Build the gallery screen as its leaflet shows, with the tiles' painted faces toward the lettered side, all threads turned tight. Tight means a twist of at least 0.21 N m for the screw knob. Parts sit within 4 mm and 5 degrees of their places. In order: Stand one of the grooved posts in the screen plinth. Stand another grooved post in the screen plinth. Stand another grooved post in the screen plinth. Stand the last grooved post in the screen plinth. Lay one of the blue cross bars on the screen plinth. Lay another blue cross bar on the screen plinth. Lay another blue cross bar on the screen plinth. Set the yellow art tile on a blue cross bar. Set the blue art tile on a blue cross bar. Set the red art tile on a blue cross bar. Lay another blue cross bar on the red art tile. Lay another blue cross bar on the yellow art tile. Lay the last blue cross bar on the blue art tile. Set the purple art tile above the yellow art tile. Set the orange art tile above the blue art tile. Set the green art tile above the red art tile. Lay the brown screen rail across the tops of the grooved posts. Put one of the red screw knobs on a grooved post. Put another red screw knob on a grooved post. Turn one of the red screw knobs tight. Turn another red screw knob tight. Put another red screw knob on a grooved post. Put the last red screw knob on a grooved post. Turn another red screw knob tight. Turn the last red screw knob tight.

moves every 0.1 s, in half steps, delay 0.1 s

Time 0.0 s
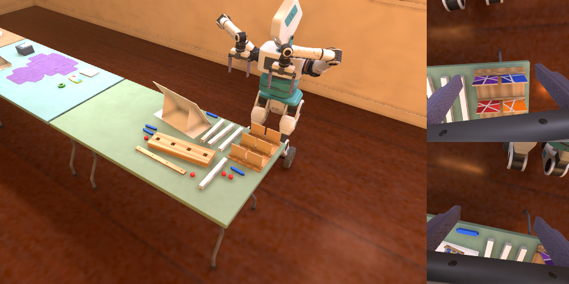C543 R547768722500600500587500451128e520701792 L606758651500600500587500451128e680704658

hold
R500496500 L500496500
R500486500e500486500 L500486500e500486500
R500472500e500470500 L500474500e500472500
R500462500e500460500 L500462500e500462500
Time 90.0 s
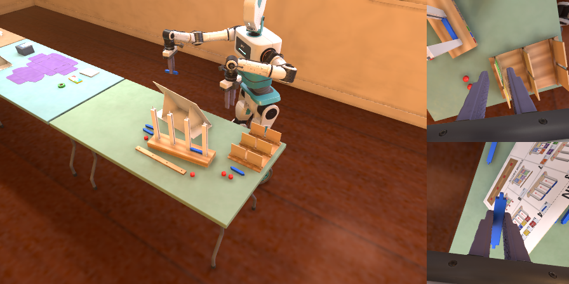C543 R432762711500600500468500405017e473723770 L530752597500600500567500574032e599699597

B482499575
B482499577
B482499578
B482498577
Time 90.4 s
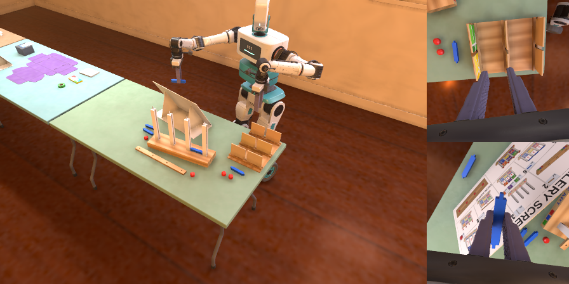C543 R448762680500600500491500400017e474723747 L570752592500600500548500588032e637699608

B482498575
B483499571
B484499566
B486499560
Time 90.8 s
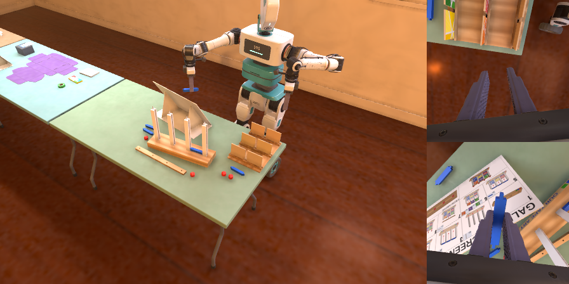C543 R473762652500600500517500401017e483723721 L613752597500600500525500597032e678699633

B488500553
B490500544
B491500534
R498500502 L498500500 B494500525
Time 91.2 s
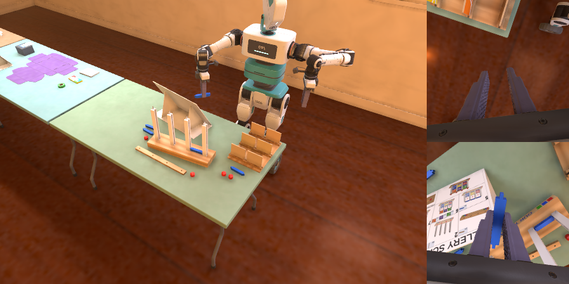C543 R490762639500600500530500405017e490723709 L636752605500600500511500599032e695699649

R497500503 B497500515
R498502501 L496500499 B500500507
B508500511
B520500525
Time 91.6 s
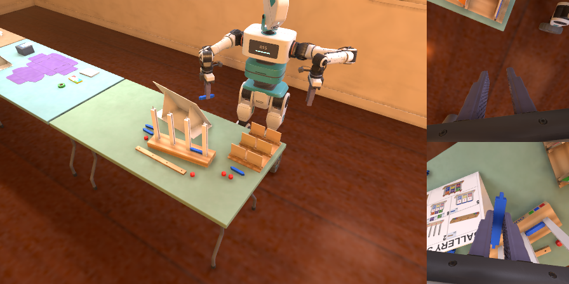C543 R494762637500600500533500406017e491724706 L641751606500600500508500600032e698699652

L501502496 B532501541
R502504494 L502504494 B542502554
B549503563
R501498496 L503502499 B552503567
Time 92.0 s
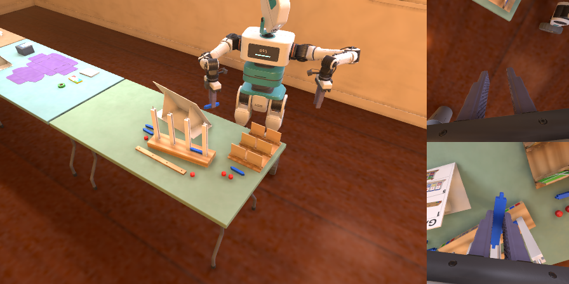C543 R506762604500600500548500412017e492724672 L656751598500600500491500600032e705699652

B551503567
L502500501 B548503563
B542503556
B533502544
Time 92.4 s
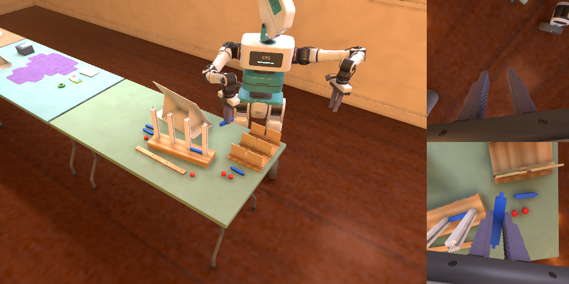C543 R525762571500600501563500422017e499723640 L674752592500600500474500597032e712699654

B522501529
R496498505 L498498503 B510500513
L496498502
hold
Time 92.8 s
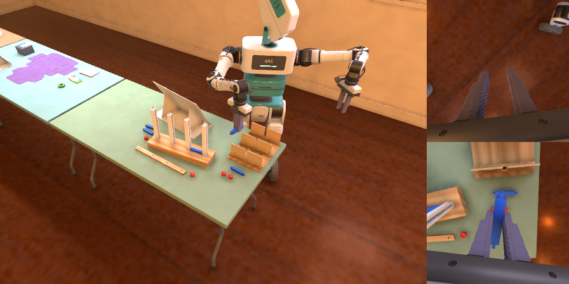C543 R535762558500600500568500427017e505723621 L682752590500600500467500594032e716699655

R499500502
hold
hold
hold
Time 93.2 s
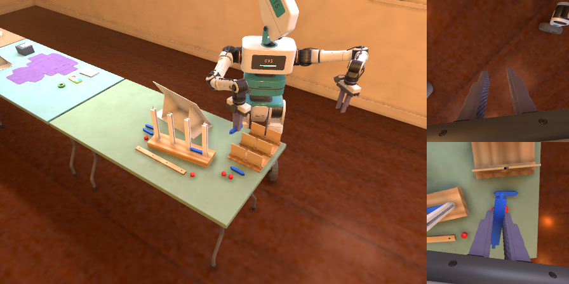C543 R535762559500600500568500427017e504724622 L682752590500600500467500594032e716699655

E499500
E489500
E468500
E439500
E408500
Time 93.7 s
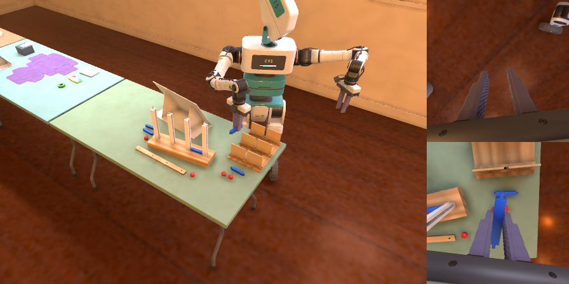C543 R535762559500600500568500427017e504724622 L682752590500600500467500594032e716699655

E381500
E360500
E346500
E340500
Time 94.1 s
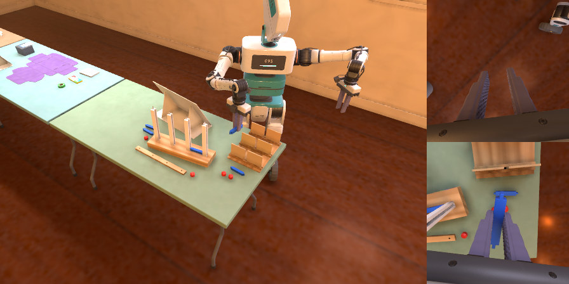C543 R535762559500600500568500427017e504724622 L682752590500600500467500594032e716699655

E344500
E356500
E376500
E402500
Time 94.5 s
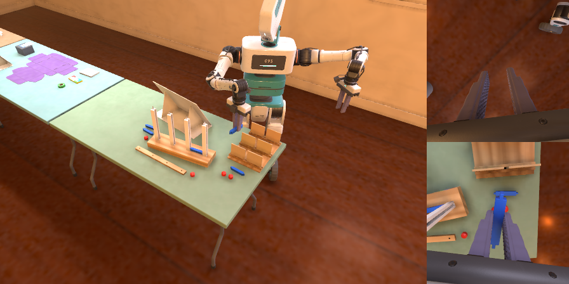C543 R535762559500600500568500427017e504724622 L682752590500600500467500594032e716699655

E434500
hold
hold
hold
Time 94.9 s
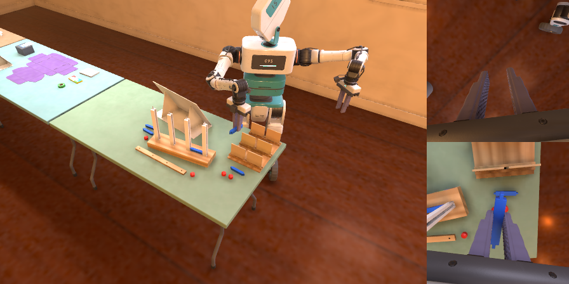C543 R535762559500600500568500427017e504724622 L682752590500600500467500594032e716699655

hold
hold
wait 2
R500488500500504500500
R497476500500508500500
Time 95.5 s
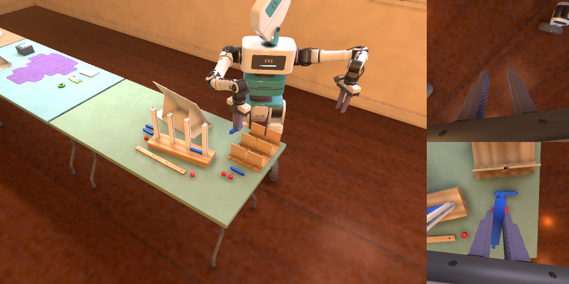C543 R535762559500600500568500427017e505723622 L682752590500600500467500594032e716699655

R487466507500516500500e483472505
R470462515500524500500e466464511 Le500500500
R442468525500530500500e440470524
R422480535501532498500e426484533
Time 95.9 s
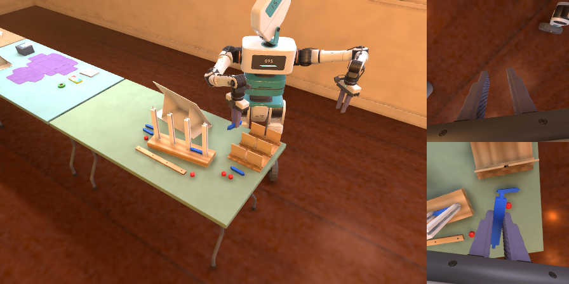C543 R531755561500600500559500419017e501718623 L682752590500600500467500594032e716699655

R409492541501534498500e418492545
R401502544500534500500e413488556
R400502546500534500500e415478563
R400500546501534498500e424468567
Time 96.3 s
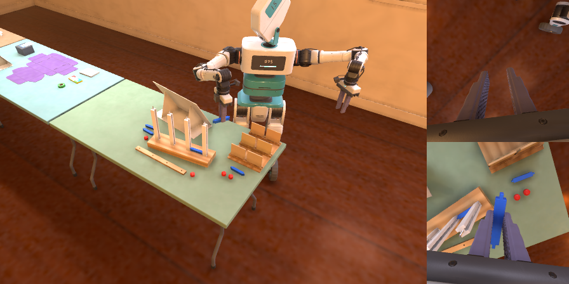C543 R512753569500600499536499407017e483715633 L682752590500600500467500594032e716700655

R400506546503534500500e435472566
R400506543502534501500e445482563
R401504544500534500500e450496563
R400504546500534500500e457504561
